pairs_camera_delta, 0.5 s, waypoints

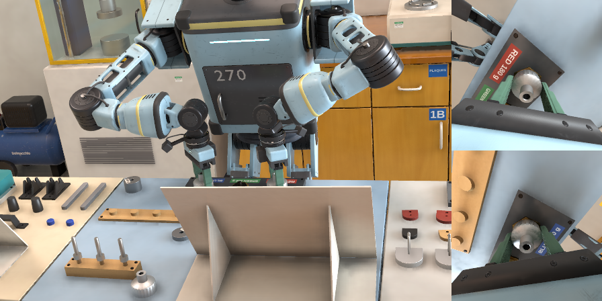R -61 92 1850, 12 90 41, -42 -33 85, 55. L 140 89 1789, 13 90 41, 17 38 -91, 55. Base. Camera 862, -12 -91 -41

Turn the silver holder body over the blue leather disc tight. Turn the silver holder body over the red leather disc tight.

R: position x=-2 y=+1 z=-2 rotation rx=+1.3 ry=+9.8 rz=+4.3 grip=+15 | L: position x=+0 y=+2 z=+1 rotation rx=+1.3 ry=+9.5 rz=+4.3 grip=+15 | base forward=+0 left=+0 turn_left=+0.0
